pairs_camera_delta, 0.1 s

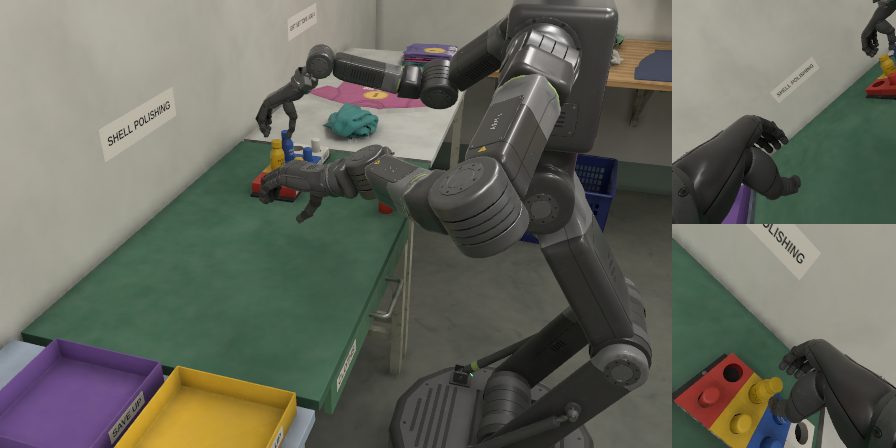R -154 -241 1698, -5 86 51, -99 -11 9, 44, tips 16 18 124, 22 76 126, 4 77 125, -12 77 122, -27 78 110. L -90 -35 1212, -40 63 66, 75 65 -16, 51, tips 15 -14 124, 21 -80 126, 4 -79 126, -12 -80 121, -28 -82 109. Base. Camera 1553, -1 -87 -50

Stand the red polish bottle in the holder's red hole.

R: position x=+24 y=-4 z=-20 rotation rx=+0.0 ry=+0.0 rz=-0.1 grip=-1 thumb thumb_x=+0 thumb_y=+0 thumb_z=+0 index index_x=+0 index_y=+0 index_z=+0 middle middle_x=+0 middle_y=+0 middle_z=+0 ring ring_x=+0 ring_y=+0 ring_z=+0 little little_x=+0 little_y=-1 little_z=+0 | L: position x=+0 y=+0 z=+0 rotation rx=+0.0 ry=-0.1 rz=+0.1 grip=-1 thumb thumb_x=+0 thumb_y=+1 thumb_z=+0 index index_x=+0 index_y=+0 index_z=+0 middle middle_x=+0 middle_y=+0 middle_z=+0 ring ring_x=+0 ring_y=-1 ring_z=+0 little little_x=+0 little_y=+0 little_z=+0 | base forward=+0 left=+0 turn_left=+0.0
